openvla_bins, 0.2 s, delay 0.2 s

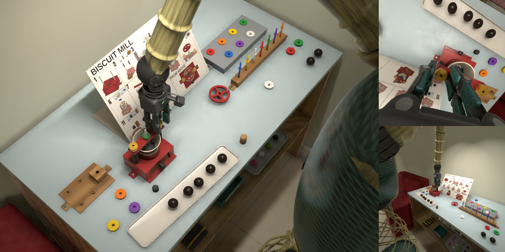R -96 -14 1345, -1 57 82, -55 69 -48, 35. Base. Camera 2062, 0 -56 -83

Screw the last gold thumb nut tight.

128 128 128 128 82 61 78 128 128 128
